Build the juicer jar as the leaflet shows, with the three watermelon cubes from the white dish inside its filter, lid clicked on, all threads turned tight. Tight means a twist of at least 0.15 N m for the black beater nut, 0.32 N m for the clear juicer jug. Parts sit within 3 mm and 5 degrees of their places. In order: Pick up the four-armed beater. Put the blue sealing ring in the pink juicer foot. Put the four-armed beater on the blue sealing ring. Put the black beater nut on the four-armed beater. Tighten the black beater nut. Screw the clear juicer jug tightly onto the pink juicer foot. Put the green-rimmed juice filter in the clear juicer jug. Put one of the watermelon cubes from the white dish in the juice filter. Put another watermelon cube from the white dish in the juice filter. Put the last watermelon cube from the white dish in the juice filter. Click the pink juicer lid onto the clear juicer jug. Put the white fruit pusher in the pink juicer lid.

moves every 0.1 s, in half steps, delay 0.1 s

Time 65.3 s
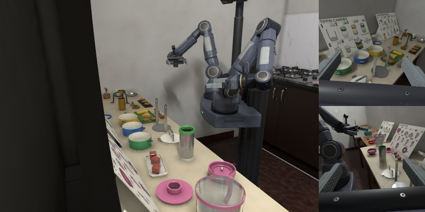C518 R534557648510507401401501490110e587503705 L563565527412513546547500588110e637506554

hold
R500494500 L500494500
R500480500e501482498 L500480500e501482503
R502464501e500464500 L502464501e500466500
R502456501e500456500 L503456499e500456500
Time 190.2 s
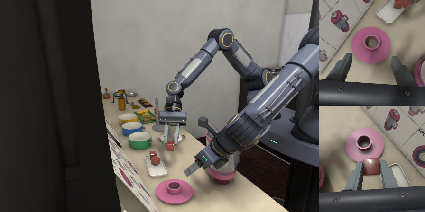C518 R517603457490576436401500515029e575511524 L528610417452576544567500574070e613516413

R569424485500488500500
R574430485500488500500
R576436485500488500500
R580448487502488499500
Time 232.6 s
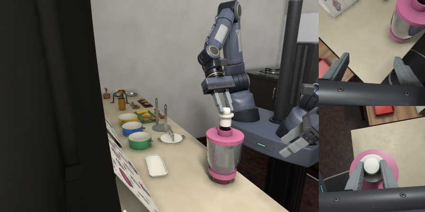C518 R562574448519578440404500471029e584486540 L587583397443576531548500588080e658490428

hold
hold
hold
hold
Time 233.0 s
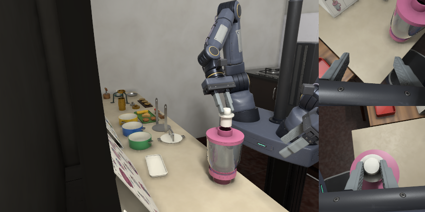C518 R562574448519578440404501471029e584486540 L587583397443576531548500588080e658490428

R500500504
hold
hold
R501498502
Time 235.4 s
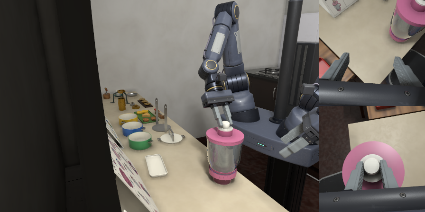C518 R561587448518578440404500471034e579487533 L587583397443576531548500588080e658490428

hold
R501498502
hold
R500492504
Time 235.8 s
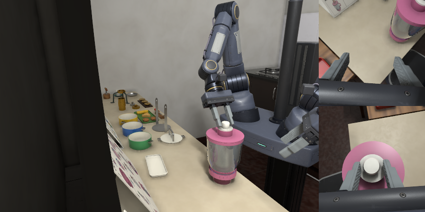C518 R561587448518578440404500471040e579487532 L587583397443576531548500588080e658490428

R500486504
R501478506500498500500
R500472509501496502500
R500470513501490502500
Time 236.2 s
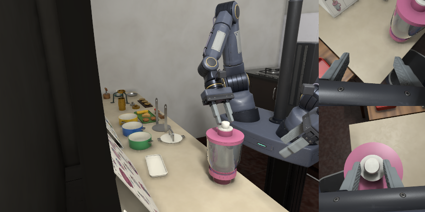C518 R561582449519578441405499469040e581487536 L587583397443576531548500588080e658490428

R501474517500482500500
R501484517499474498500
R503492521499468498540
R504496527500466500500
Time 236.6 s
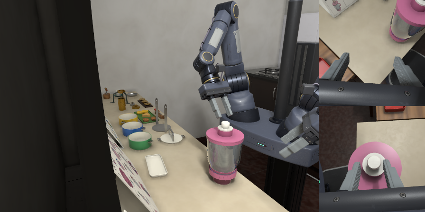C518 R561579453529578445412500453040e579487537 L587583397443576531548500588080e658490428

R504500533500466500500
R500502544498466501500
R497504556499472498500
R495506571499482498500
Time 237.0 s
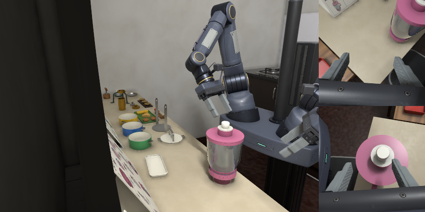C518 R561580463543578454426500432080e576488539 L587583397443576531548500588080e658490428

R494506578499494498500
R492506578500508500500
R489506573500520500500
R490504564500528500500
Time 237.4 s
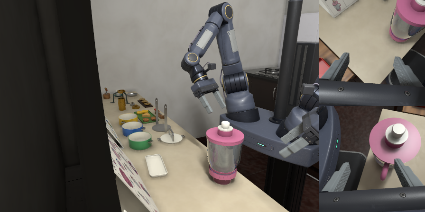C518 R559581478540577450423499437080e578487552 L587583397443576531548500588080e658490428

R492504559500532500500
R492504554500532500500
R490504551501532497500
R491504544501528497500
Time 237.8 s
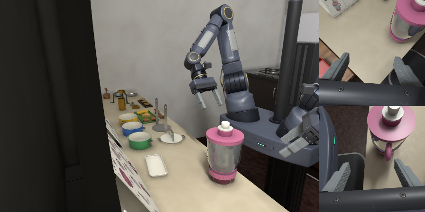C518 R557583491526577441408501460080e583490569 L587583397443576531548500588080e658490428

R494504536500524500500
R496502526501518502500
R497502517500512500500
R500500509500506500500
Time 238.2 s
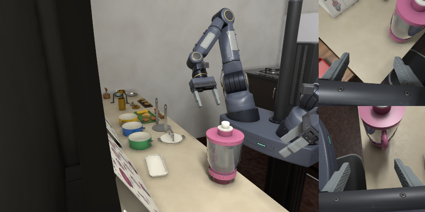C518 R556583496519576438404501471080e588492578 L587583397443576531548500588080e658490428

hold
hold
hold
hold
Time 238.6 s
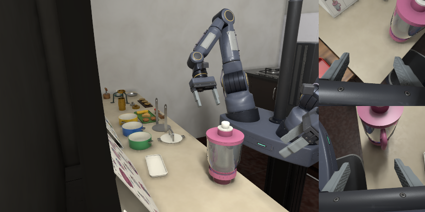C518 R556583496519577438404500471080e588493579 L587583397443576531548500588080e658490428

hold
hold
hold
hold
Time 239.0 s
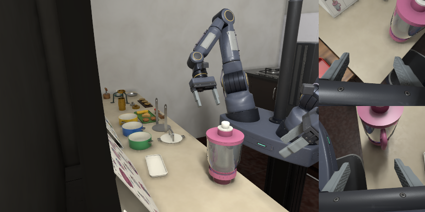C518 R556583496519577439404500471080e588493579 L587583397443576531548500588080e658490428

hold
hold
hold
hold
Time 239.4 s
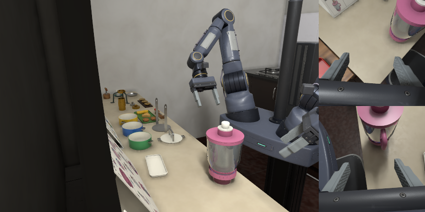C518 R556583496519577439404500471080e588493579 L587583397443576531548500588080e658490428

hold
hold
hold
hold
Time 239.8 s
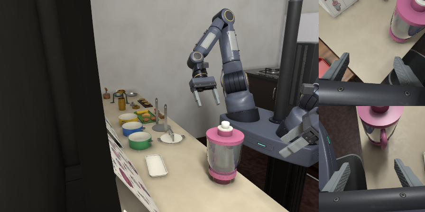C518 R556583496519577439404500471080e588493579 L587583397443576531548500588080e658490428

done
